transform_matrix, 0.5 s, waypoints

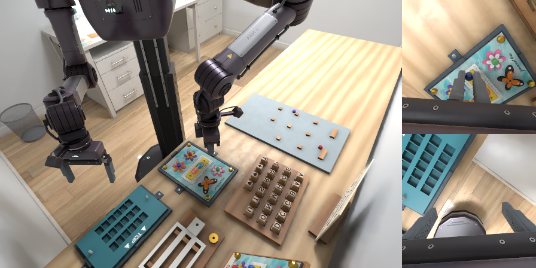R 519 -104 110, 17 -6 -98, -1 -100 6, 110. L 393 245 72, 0 0 -100, 99 10 0, 13. Base. Camera 876 243 646, -69 -4 -72, 0 100 -5
right matrix: 0.985 -0.008 0.171 0.519 0.002 -0.998 -0.057 -0.104 0.171 0.057 -0.984 0.110; gripper: 0.110
left matrix: -0.105 0.994 0.000 0.393 0.994 0.105 0.000 0.245 0.000 0.000 -1.000 0.072; gripper: 0.013
base: 0.000 0.000 0.000

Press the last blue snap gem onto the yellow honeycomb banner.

right matrix: 0.985 -0.008 0.171 0.519 0.002 -0.998 -0.057 -0.104 0.172 0.057 -0.984 0.110
left matrix: -0.104 0.995 0.002 0.404 0.995 0.104 -0.002 0.224 -0.002 0.002 -1.000 0.042; gripper: 0.000
